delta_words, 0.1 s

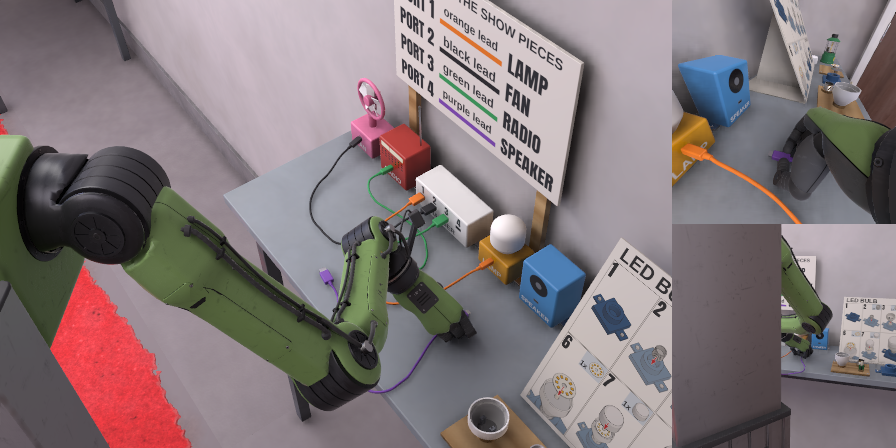R 110 1131 794, 37 90 23, 54 0 -84, 1, tips 18 34 106, 18 58 108, 6 44 68, -10 40 60. Base. Camera 1127, -6 74 67, 100 8 0

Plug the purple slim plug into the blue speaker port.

R up 2 tipaway 0 close 1t500508496i502491496m500500497r500500497 B500500500
